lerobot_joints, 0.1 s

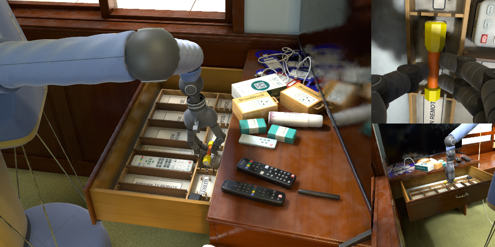R joints 106 29 -126 114 -61 -8 11, 716 -141 747, 17 -5 -98, -93 32 -17, 10, tips 0 -16 177, 15 16 178, -15 17 178. Torso joints 596. Base. Camera 589 -1397 1823, 4 79 -61, 99 -9 -7
{"j1.pos": 105.9, "j2.pos": 28.5, "j3.pos": -125.5, "j4.pos": 113.8, "j5.pos": -60.9, "j6.pos": -8.1, "j7.pos": 10.6, "grip.pos": 6, "thumb_x.pos": 0.0, "thumb_y.pos": -16.0, "thumb_z.pos": 176.8, "index_x.pos": 15.2, "index_y.pos": 16.1, "index_z.pos": 178.4, "middle_x.pos": -15.2, "middle_y.pos": 16.7, "middle_z.pos": 178.3, "t1.pos": 595.9, "forward.pos": 0.0, "left.pos": 0.0, "turn_left.pos": 0.0}

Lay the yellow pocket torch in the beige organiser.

{"j1.pos": 105.5, "j2.pos": 28.5, "j3.pos": -125.6, "j4.pos": 113.3, "j5.pos": -60.7, "j6.pos": -8.3, "j7.pos": 10.6, "grip.pos": 0, "thumb_x.pos": 0.0, "thumb_y.pos": -6.1, "thumb_z.pos": 173.1, "index_x.pos": 15.2, "index_y.pos": 7.4, "index_z.pos": 175.3, "middle_x.pos": -15.2, "middle_y.pos": 9.0, "middle_z.pos": 175.5, "t1.pos": 595.9, "forward.pos": 0.1, "left.pos": 0.0, "turn_left.pos": 0.0}
